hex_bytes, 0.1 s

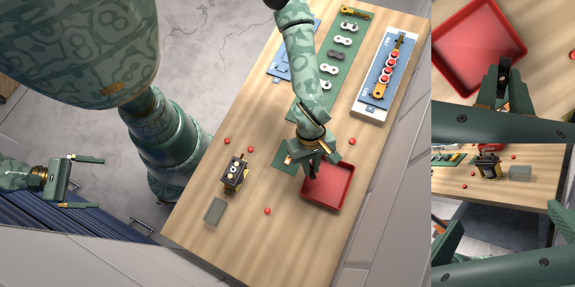R -433 746 196, 91 42 0, -1 3 -100, 110. L 141 829 234, 9 93 -36, -96 -1 -27, 15. Base. Camera 925, -14 92 36, 99 15 0

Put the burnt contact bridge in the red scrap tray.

800800800800800800000811766879847801768FFF800800800
